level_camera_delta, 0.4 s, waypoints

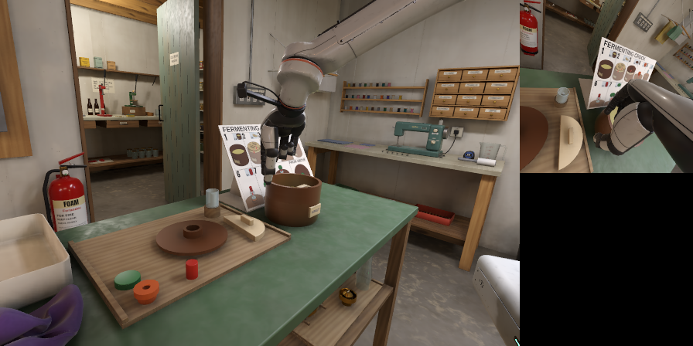R 26 179 708, -8 100 3, -9 -4 100, 31, tips 21 30 177, 22 103 178, 9 61 105, -14 57 94, -30 55 85. Camera 341, 1 25 97, 100 -5 0

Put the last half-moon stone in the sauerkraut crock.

R460557476499450493499t500500500i500501500m500500500r500500500l500500500
